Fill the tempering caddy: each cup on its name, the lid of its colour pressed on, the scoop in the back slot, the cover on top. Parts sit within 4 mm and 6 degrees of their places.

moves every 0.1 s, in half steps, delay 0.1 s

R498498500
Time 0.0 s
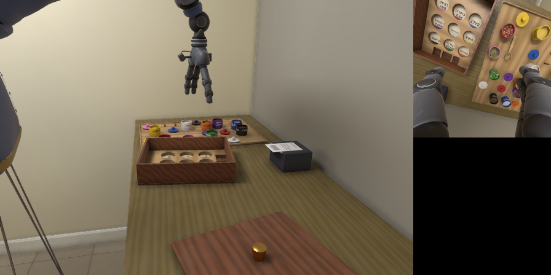C519 R492555540500600500457500590152t500408677i515590678m485590678e478438434

B501503499
R496498502 B503510498
B506520495
B509530493
B512539491
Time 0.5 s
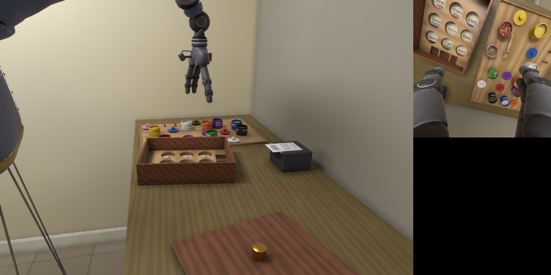C519 R492555544500600501458499591152t500408677i515590678m485590678e477439438

B514546489
B516553487
R498496498 B518558486
B519561485
B519562485
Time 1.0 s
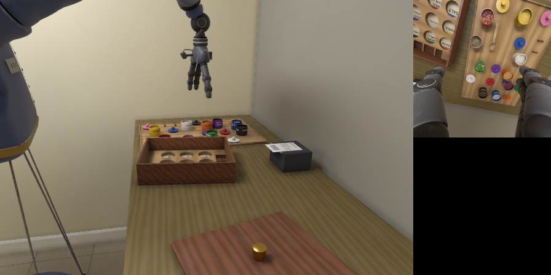C519 R493555566500600500463500593152t500408677i515590678m485590678e473439459

B519563486
B519561486
B518558486
B516553488
B514546489
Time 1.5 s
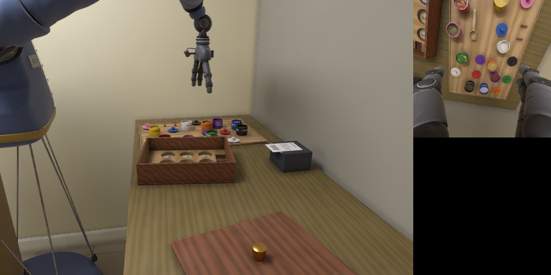C519 R495555589500600500467500595152t500408677i515590678m485590678e470438484

B511538491
B508529493
B506519496
B503509498
hold
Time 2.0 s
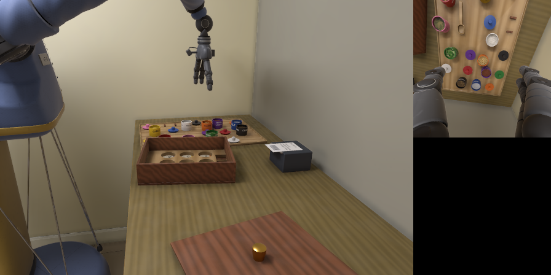C519 R497555603500600500470500595152t500408677i515590678m485590678e468438499

hold
hold
hold
hold
R500512504500492500500t500506500i500494500m500494500
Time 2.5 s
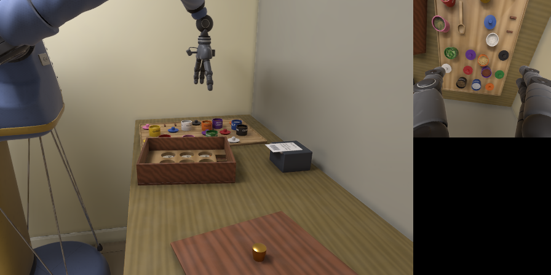C519 R497555603500600500470500596152t500408677i515590678m485590678e468438500

R502530502500484500500t500512500i500488500m500488500
R504548504500476500500t500511500i500489500m500489500
R506562506500468498500t500509499i500490499m500490499
R507570509500466498500t500507499i500490499m500490499e510532525
R507568511500466500500t500506500i500489500m500489500e508532529
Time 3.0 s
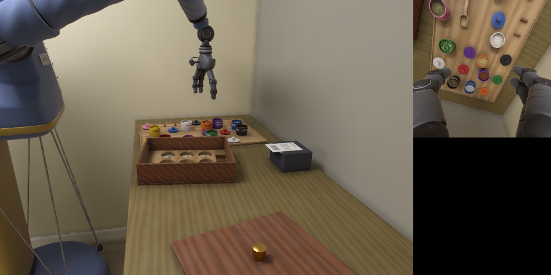C519 R498567604500600500451500587130t500422677i515575678m485575678e470443502

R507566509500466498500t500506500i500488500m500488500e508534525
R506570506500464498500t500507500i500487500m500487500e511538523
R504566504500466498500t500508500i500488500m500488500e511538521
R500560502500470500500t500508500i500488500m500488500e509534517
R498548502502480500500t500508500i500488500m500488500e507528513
